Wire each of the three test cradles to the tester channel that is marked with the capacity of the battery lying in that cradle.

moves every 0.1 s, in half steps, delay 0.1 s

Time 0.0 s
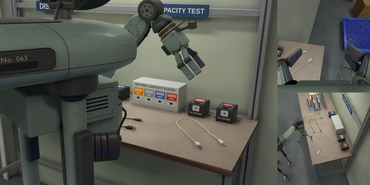C516 R549554490564574478465503406120e458580520

hold
B501502500
B503506500
B505513500
B508519500
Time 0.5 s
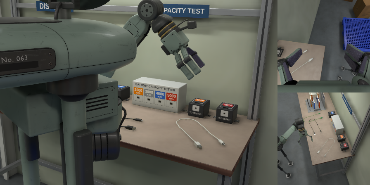C516 R549554491564574478465503406120e458580521

B511525500
B514530499
B515534499
B517538499
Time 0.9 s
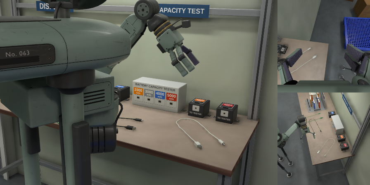C516 R546554503563574478465503407120e455580532

B518540500
B518542500
B518542500
B518542499
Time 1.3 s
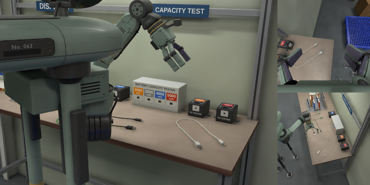C516 R541554521563574478465503407120e451580549

B518540499
B517537499
B515534500
B513530500
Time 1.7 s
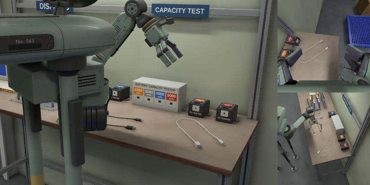C516 R536554538563574478464502407120e446580567

B511526500
B509520499
B506513500
B503507500
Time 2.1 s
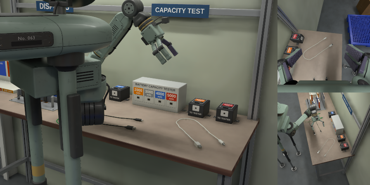C516 R533554549563574478464502407120e443580579

hold
hold
hold
hold
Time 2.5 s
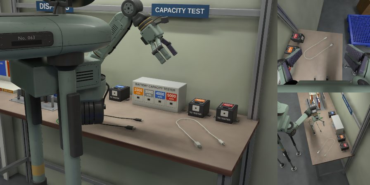C516 R533554550563574478464503407120e442580581

hold
R496506504500496503460
R491512508498492504460
R485524516497484511460
R479534524495478515460e454486488
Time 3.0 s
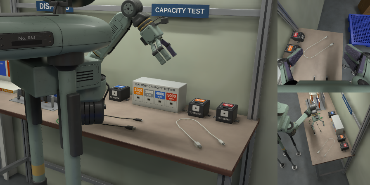C516 R532555551563575479467502406114e441580580

R473542530496472517460e436476480
R470546532496468517460e436486480
R470546532496468517460
R470548532496466517461
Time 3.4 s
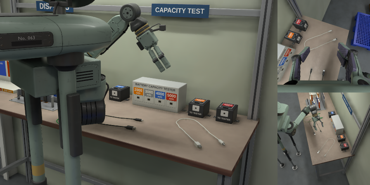C516 R527563557557581488486496401079e430578577

R469548534498464515500
R469548534499464514500
R470548532498466513500
R470546532499466511500
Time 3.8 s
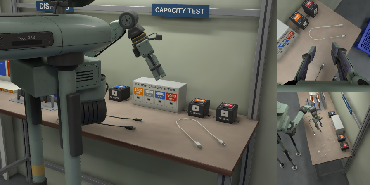C516 R521573564549587500512494401042e421577574

R470548532501464510500
R470546532501464510500
R470548532502464509500
R470548532504464507500
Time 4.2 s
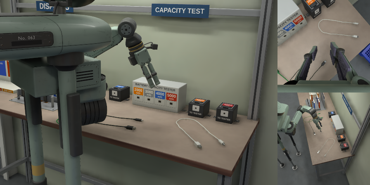C516 R514584571541591512538495407040e414578570

R470548532504462507500
R470548532505462506500
R470548532507464505500
R469548531506464503500
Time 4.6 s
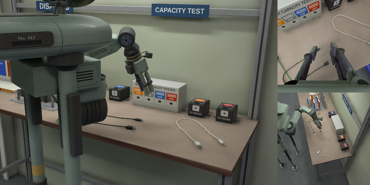C516 R508594578531592524561500421040e408578566

R470546530507464502500
R473544530508466500500
R477538526507472499500
R481530520506478500500
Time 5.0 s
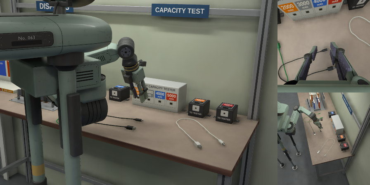C516 R502604584522591536579504439040e403579563

R486520515503484500500
R492514510503490500500
R496506504503494500500
R499502501
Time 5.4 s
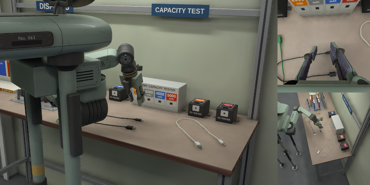C516 R499609588518589541586506450040e402581562

R500500500500500500500
R500500500
hold
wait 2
R500500500500504503486
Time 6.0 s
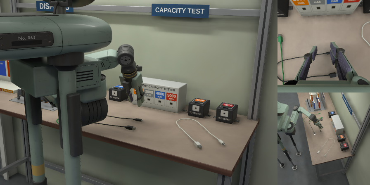C516 R499609588517589542587506451040e402581562

R499502499498508504500
R496504498498516510500
R494504500498524513500
R494504500496530514500e504504502
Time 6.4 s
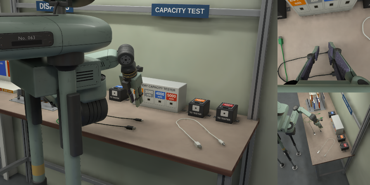C516 R498610588516590539582510444026e402580562

R494504497495530515500
R494506497496532517500
R493506498496534517500
R493506498495534515500
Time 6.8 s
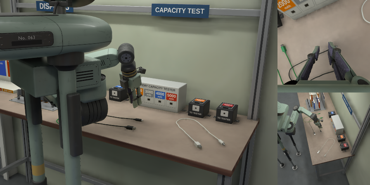C516 R497611587514593534568516428026e402580562

R494504500495532515500e501480499
R494504500495534515500e496464493
R493506498494534514500
R493506498494534514500
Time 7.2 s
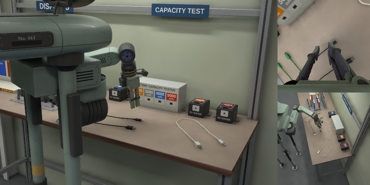C516 R496612587511595528546520413026e402577562

R496506498492534512500
R493506498494534511500
R493506498494534511500
R493506498494534511500e500480497
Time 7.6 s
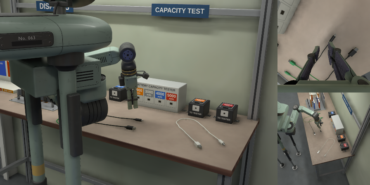C516 R494613587508598520518518403026e403576562

R494506497492534510500e499466493
R493508498492534510500
R494512500490534509500
R497516500488534508500
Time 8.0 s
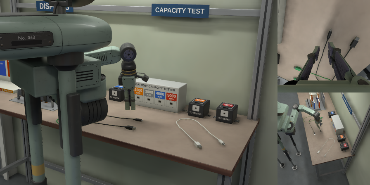C516 R493615586505599512491513401026e403572562

R497518500488532508500
R497520500490526507500e506492503
R499522501490520504500e504478499
R499518501491512502500e504482499
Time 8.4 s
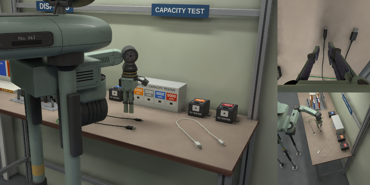C516 R492619586501600503470504405026e405574563

R500512500494508503500
R500506500
hold
hold
